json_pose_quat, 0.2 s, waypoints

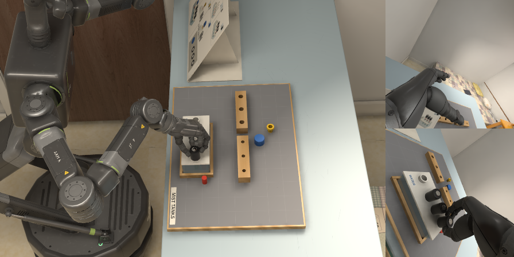R 485 -266 116, 16 -29 -95, 91 41 3, 24, tips 15 27 125, 24 66 126, 6 66 125, -10 43 56, -22 42 51. L 573 214 415, 20 -95 -24, -97 -22 5, 96, tips 15 12 123, 21 -106 124, 4 -106 125, -13 -107 122, -28 -104 102. Base. Camera 558 -1422 1637, -4 63 -77, 100 -2 -7
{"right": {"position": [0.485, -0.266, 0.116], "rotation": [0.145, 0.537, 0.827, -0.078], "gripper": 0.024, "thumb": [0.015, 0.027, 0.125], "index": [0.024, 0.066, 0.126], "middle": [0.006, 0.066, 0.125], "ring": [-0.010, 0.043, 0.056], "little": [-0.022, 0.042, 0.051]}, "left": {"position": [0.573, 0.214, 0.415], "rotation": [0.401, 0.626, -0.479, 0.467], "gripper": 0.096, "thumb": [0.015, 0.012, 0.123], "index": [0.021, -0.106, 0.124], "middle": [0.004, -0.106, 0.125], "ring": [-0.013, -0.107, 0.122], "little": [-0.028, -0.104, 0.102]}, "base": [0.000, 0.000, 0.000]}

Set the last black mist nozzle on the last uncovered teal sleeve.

{"right": {"gripper": 0.010, "thumb": [0.014, 0.027, 0.125], "index": [0.024, 0.065, 0.126], "middle": [0.006, 0.065, 0.125], "ring": [-0.011, 0.042, 0.056], "little": [-0.021, 0.041, 0.051]}}
